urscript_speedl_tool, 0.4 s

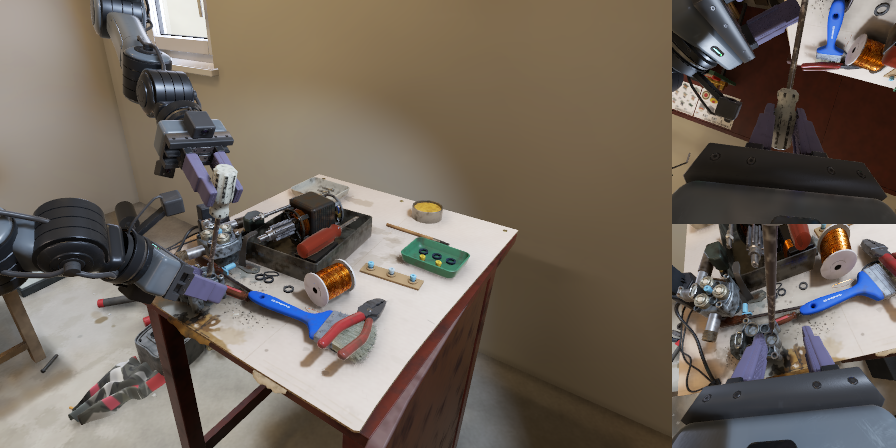R -194 382 524, 46 70 55, 76 2 -65, 50. L -154 237 537, 53 48 -70, 74 14 65, 28. Base. Camera 440, 0 47 88, 100 -1 0

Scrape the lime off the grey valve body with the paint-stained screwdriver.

speedl(in_tool([0.000, 0.000, 0.000, 0.00, 0.00, 0.00]), a=5) # right
rq_move(119) # right
speedl(in_tool([0.040, -0.055, -0.069, 0.07, -0.48, 0.35]), a=5) # left
rq_move(255) # left
set_base([0.000, 0.000, 0.000])
